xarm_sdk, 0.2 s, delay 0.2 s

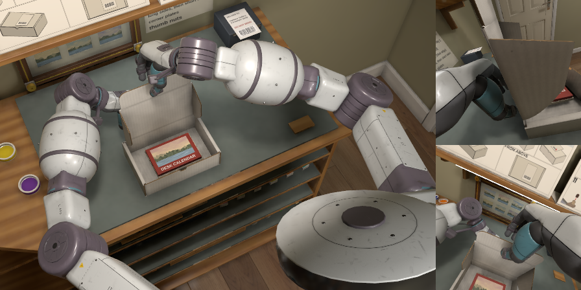R 801 57 1103, 9 21 -97, 100 0 9, 31, tips 21 32 153, 30 84 154, 5 84 154. L 821 79 877, -27 -18 -94, -15 98 -14, 45, tips 21 -25 153, 30 -91 154, 6 -91 154. Base. Camera -50 345 2261, 45 -26 -85, -46 -89 3
right.set_servo_cartesian([801.3, 57.1, 1103.4, 174.7, -11.8, 90.9])
right.set_gripper_position(225)
right.move_thumb(21.4, 32.0, 153.3)
right.move_index(29.8, 83.9, 154.4)
right.move_middle(5.5, 83.7, 154.3)
left.set_servo_cartesian([821.3, 79.1, 876.9, -171.5, -17.2, -173.8])
left.set_gripper_position(325)
left.move_thumb(21.3, -24.9, 153.0)
left.move_index(30.1, -90.9, 154.4)
left.move_middle(5.7, -90.8, 154.4)
base.move(0.0, 0.0, 0.0)

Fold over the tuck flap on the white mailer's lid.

right.set_servo_cartesian([800.6, 57.3, 1088.5, 174.7, -11.8, 90.9])
right.set_gripper_position(135)
right.move_thumb(21.5, 38.1, 153.3)
right.move_index(29.8, 77.3, 154.5)
right.move_middle(5.5, 75.4, 154.3)
left.set_servo_cartesian([812.8, 74.9, 874.8, -171.3, -17.6, -174.4])
left.set_gripper_position(326)
left.move_thumb(21.2, -25.2, 153.0)
left.move_index(30.2, -90.8, 154.4)
left.move_middle(5.7, -91.0, 154.5)
